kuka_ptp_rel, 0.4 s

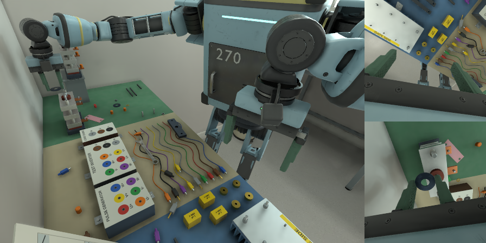R joints 71 62 -48 61 71 -96 103, 476 -602 194, 0 0 -100, -94 34 1, 38. L joints 95 44 -78 117 -90 99 -107, 393 179 268, 0 0 -100, 0 -100 0, 110. Torso joints 506. Base. Camera 717 234 529, -66 -50 -56, -62 78 4

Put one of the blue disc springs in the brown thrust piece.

R: PTP_REL {A1 -1.00, A2 0.23, A3 0.13, A4 -0.16, A5 0.14, A6 1.16, A7 -0.04}
R: GRIP(28.0)
L: PTP_REL {A1 0.01, A2 -0.05, A3 -0.01, A4 0.01, A5 0.00, A6 0.02, A7 0.07}
